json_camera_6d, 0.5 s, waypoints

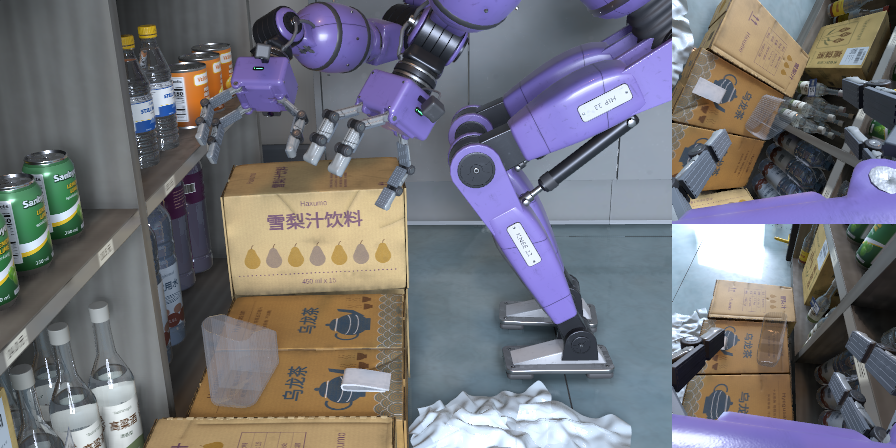R -139 -111 1347, -17 88 -45, -97 -6 25, 128. L 23 -49 1198, -49 87 -3, -61 -37 -71, 128. Camera 916, -6 -93 -36
{"right": {"position": [-0.139, -0.111, 1.347], "rotation": [-0.195, -0.479, -0.856, -0.966, -0.055, 0.251], "gripper": 0.128}, "left": {"position": [0.023, -0.049, 1.198], "rotation": [0.628, 0.324, -0.707, -0.606, -0.367, -0.706], "gripper": 0.128}}

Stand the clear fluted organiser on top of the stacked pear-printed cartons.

{"right": {"position": [-0.143, -0.079, 1.294], "rotation": [-0.198, -0.416, -0.888, -0.972, -0.030, 0.231], "gripper": 0.128}, "left": {"position": [0.023, -0.041, 1.195], "rotation": [0.513, 0.383, -0.768, -0.630, -0.439, -0.641], "gripper": 0.128}}
